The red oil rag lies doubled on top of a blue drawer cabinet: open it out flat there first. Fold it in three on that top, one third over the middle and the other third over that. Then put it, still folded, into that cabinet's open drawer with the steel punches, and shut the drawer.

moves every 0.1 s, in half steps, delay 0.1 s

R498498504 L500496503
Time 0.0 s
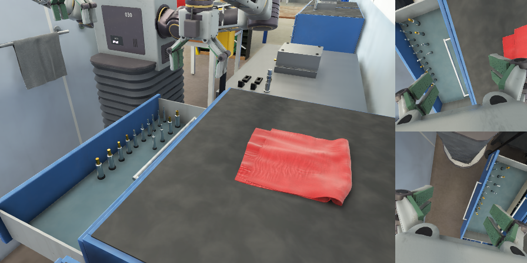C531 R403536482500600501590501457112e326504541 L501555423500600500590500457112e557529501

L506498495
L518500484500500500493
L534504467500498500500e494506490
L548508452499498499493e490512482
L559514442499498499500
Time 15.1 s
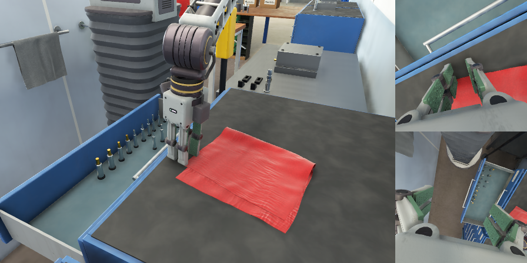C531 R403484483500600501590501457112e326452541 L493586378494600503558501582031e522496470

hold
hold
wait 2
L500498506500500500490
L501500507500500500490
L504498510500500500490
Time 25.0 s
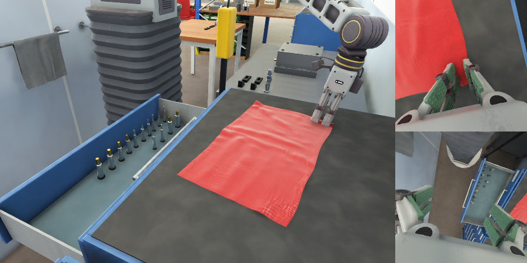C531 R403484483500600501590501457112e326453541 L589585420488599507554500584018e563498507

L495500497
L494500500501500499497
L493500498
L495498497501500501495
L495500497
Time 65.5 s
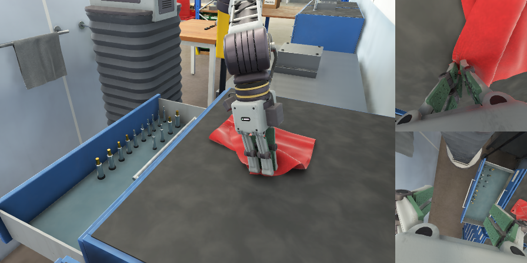C531 R403484483500600501590501457112e326452541 L534585365522596483560500580005e529512475

L504500510
L504500510501500499500
hold
hold
hold
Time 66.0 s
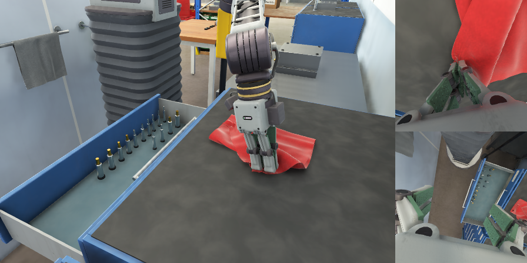C531 R403484483500600501590501457112e326452541 L536585367522596484559500580002e531512476

hold
hold
L504480507498502507500
L509458510498504515500
L522434515500508518500
L533422525505512517500
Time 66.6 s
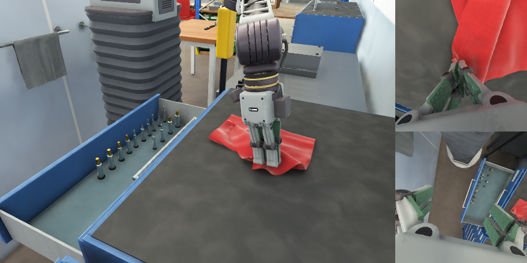C531 R403484482500600501590501457112e326452541 L537580368515597483561505579002e534511478

L546426537509516513500
L558442547512520508500
L568468552513522502500
L575494554513524499500
L571524552513524496500
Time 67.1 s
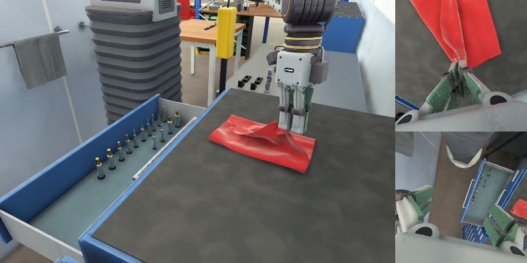C531 R403484483500600501590501457112e325452541 L552567378505599490573503568002e544505485

L561542547510522496500
L545552538506516497500
L531552526500510500500
L519546518497506500500
L512534513497504500519
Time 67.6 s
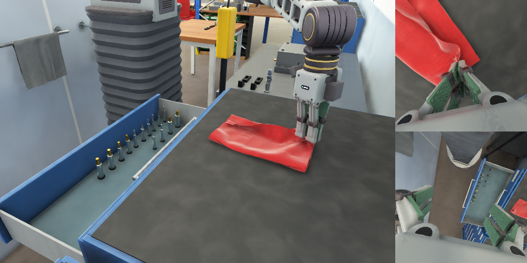C531 R403484482500600501590501457112e325452541 L565580387505600495583499556002e549506489

L509516510
L512502508497500500518
L519500510
L528504513496500498500
L540502515496500496500
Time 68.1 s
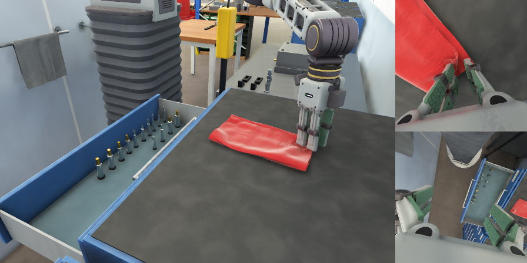C531 R403484482500600501590501457112e325452541 L570584389505600493583500555024e550507491

L550492517497500494500
L543470515
L526448511501500499500
L511442506
L501450504501500499500
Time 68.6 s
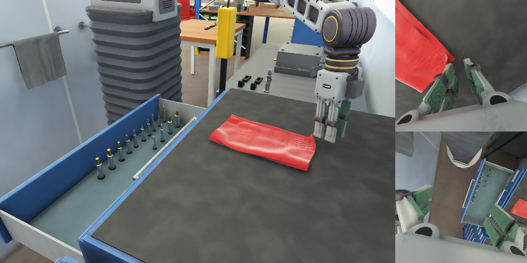C531 R403484482500600501590501457112e325452541 L580578391508599492583498555024e553505494

L496470504
hold
hold
hold
L481494509501512501504
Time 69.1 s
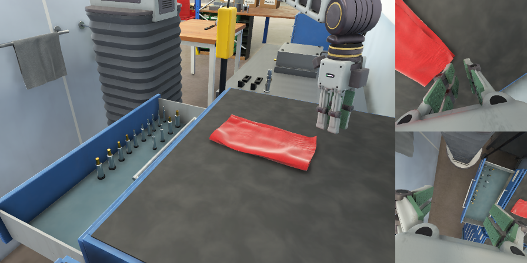C531 R403484482500600501590501457112e325452541 L580574391508599492584497555024e554504494

L460490515505528503510
L436488522507544505500
L422488527508554506505
L415490528510556505500
L414494526510554505500
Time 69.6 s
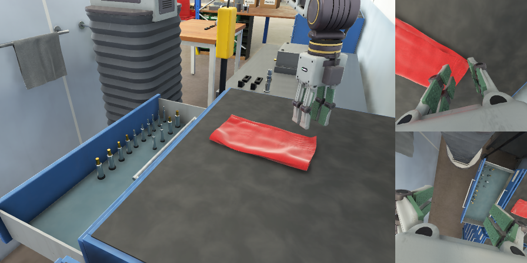C531 R403484483500600501590501457112e325452541 L565572395503600496597498523039e557501498

L418502525507550505500
L425506524504544504500
L429510523501536501500
L432512523500532500500
L434512522500532500500
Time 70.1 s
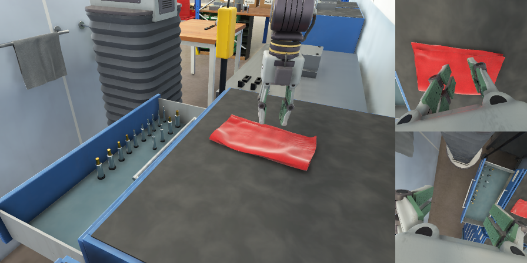C531 R403484482500600501590501457112e326452541 L545574401500600500598500482039e558500500

L434512522501532501500
L434514522501532501500
L437514519500530500500e495504491
L448510517500524500500e494502490
L462504512500518500500
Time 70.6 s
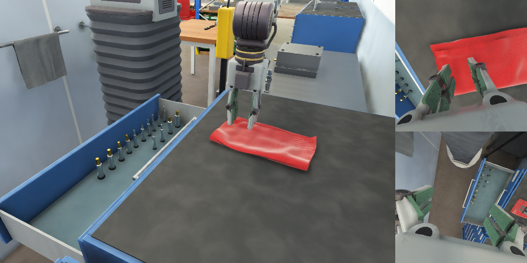C531 R403484482500600501590501457112e326452541 L528579406500600500589500455039e559500501

L480502510501510501500
hold
hold
hold
hold
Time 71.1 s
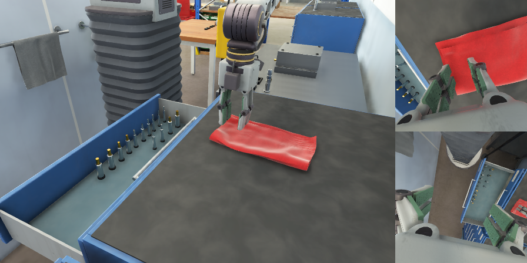C531 R403484482500600501590501457112e326452541 L524580407500600500586500450039e558500500

hold
L497498503
L499502501
L499506501
L499506501
L497506500497500500500
L497504500
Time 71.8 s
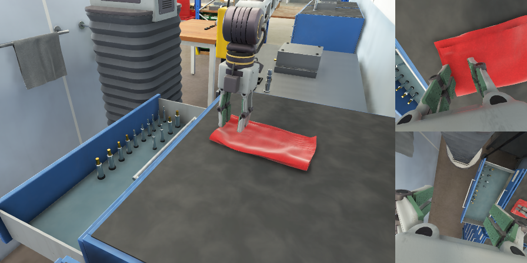C531 R403484482500600501590501457112e326452541 L524582406500600501586501450039e558501499

L497504503
L500504503
L500506503
L499506501
L499506501
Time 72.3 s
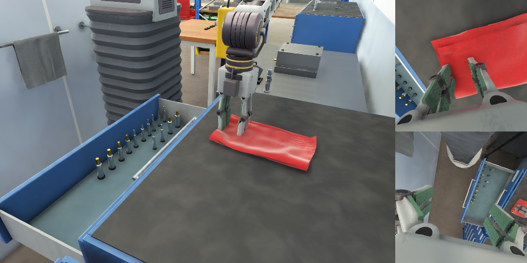C531 R403484483500600501590501457112e326452541 L524584406500600500586500450039e557501499

L500506503
L500508506
L498508504
L500496503
hold
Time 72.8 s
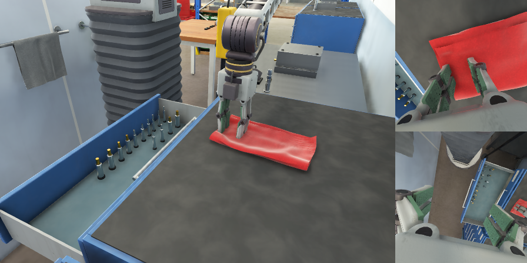C531 R403484483500600501590501457112e326452541 L524586406499600499586500450039e557502499

hold
hold
L498496504
hold
L500498506
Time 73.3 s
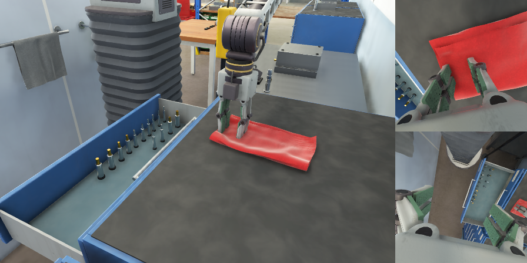C531 R403484482500600501590501457112e326452541 L524586406499600500586500450039e557502499

L501500504
L501502501500498500492
L503502500
L507500499500500497490
L509500498500500497491
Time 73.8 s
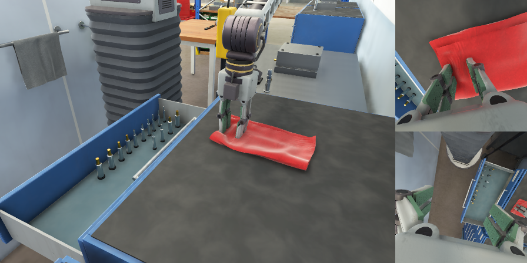C531 R403484483500600501590501457112e326452541 L524586406499600500587501450031e557502499

L509502498500500500490
L509502498500500500492
L507500499499500499491
L507500499
L509500498500500500495
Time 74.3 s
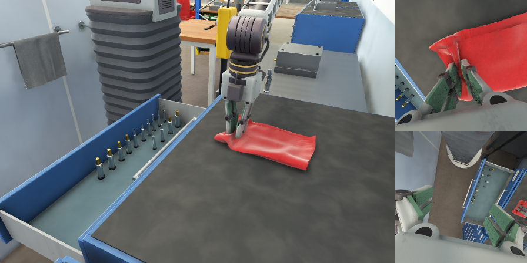C531 R403484483500600501590501457112e326452541 L526586404500600500587500450010e557502498

L509502498500500500495
L507502499
hold
hold
hold
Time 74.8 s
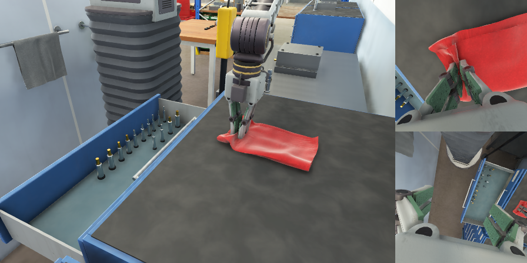C531 R403484483500600501590501457112e326452541 L528586404500600500587500450008e556503498

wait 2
L496482504
L493460507
L487434509
L482418513
L471408518500496500500
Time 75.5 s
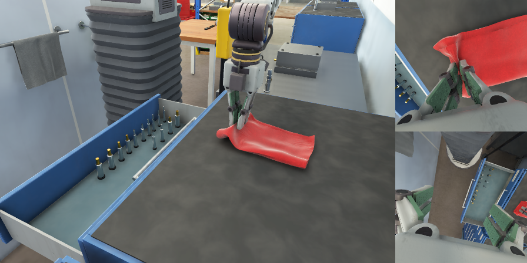C531 R403484482499600501590501457112e326452541 L527577404500600500587500450008e558501499

L459408526500490500500
L446412535500484500500
L434418540501478501500
L428420543501476501500
L425424545503474500500
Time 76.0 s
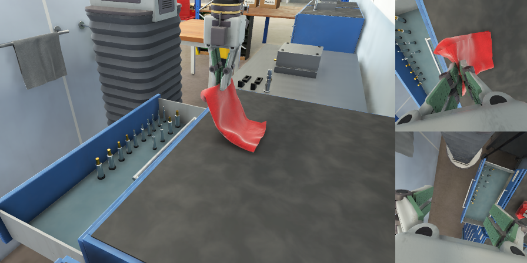C531 R403484483500600501590501457112e326452541 L513554412500600499593500462008e560496503

L421434549503466500500
L421450549501456501500
L431476546501450501500
L441500542503446500500
L448518538503442500500
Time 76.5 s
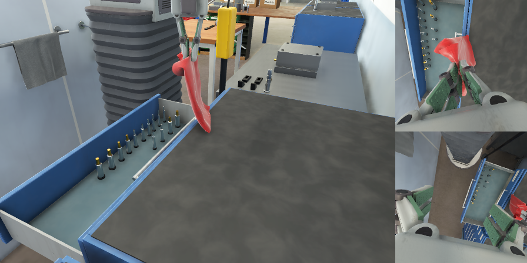C531 R403484483500600501590501457112e326452541 L494543424501600500600499499008e559496501

L456526534503442500500
L460528533503442500500
L460530533503442500500
L459534532501444501500
L459540532501444501500
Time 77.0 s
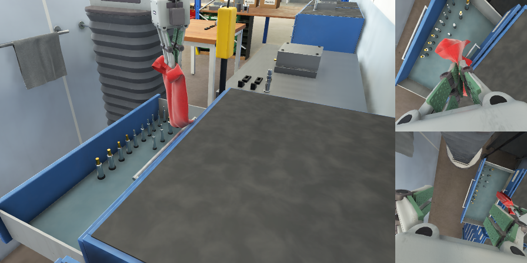C531 R403484482500600501590501457112e326452541 L483551432500600502587498550004e558498499

L458552534501442499500
L460566533502444496490e486514481
L466582528503452495500
L469590519502462496500
L474594507500474497500
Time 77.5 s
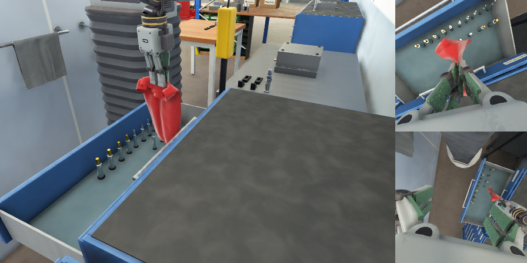C531 R403484483500600501590501457112e326452541 L473569439502600505553495584004e555502495

L478588493496482498500
L479576479493490501500
L481568469493496504500
L479562462493498504500
L477558456494500503500
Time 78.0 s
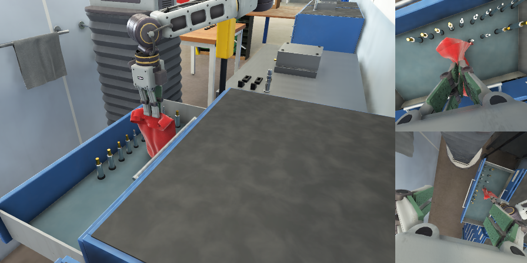C531 R403484482500600501590501457112e326452541 L467592435501600502543497590004e548511490

L476554452
L476552449
L475550448
L475548448
L475548448e439530471
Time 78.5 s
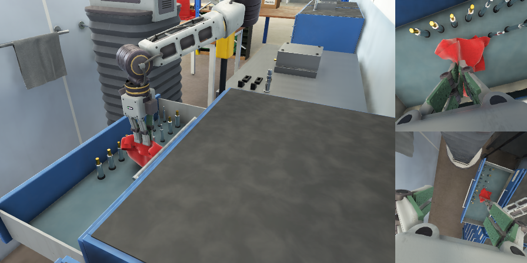C531 R403484482500600501590501457112e326452541 L460607421500600501543499590004e537520483

L473548449
L473546446
L475548448
L474544450
L476538455
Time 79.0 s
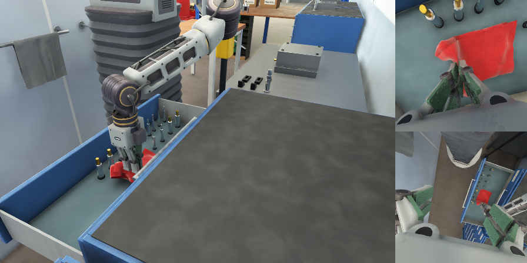C531 R403484482499600501590501457112e326452541 L454622407500600501543499590004e520529476

L478532458
L481530461
L485524468
L487516474
L492504485497500500500
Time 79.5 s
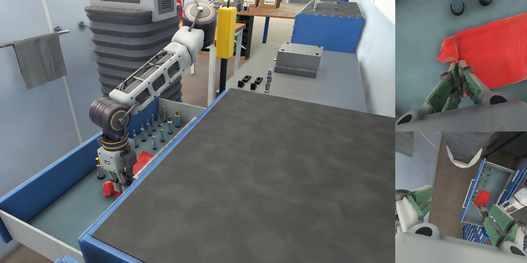C531 R403484482500600501590501457112e326452541 L448632396500600501543499590004e503535473

L497498497
hold
hold
hold
hold
L498500504
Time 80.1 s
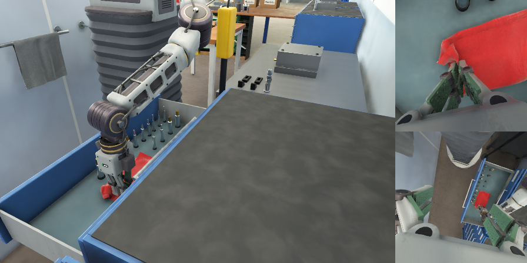C531 R403484483500600501590501457112e326452541 L448632395500600500543500590004e499535473

L500506503
L500510503
L500510503
L500494503
L500492506
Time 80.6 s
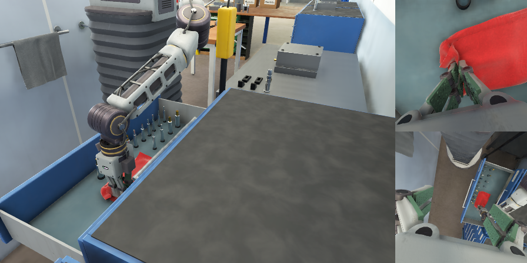C531 R403484483500600501590501457112e326452541 L448634394500600500543500590004e498536473

hold
hold
hold
hold
L499498499500500500511
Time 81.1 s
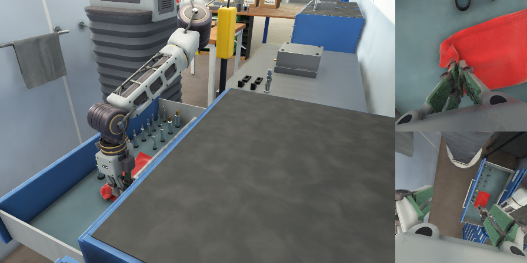C531 R403484482500600501590501457112e326452541 L448633395500600500543500590004e499536473

L496500496500500500520
L495498494
L493496493499500499518
L495494494
L496494496500500500510
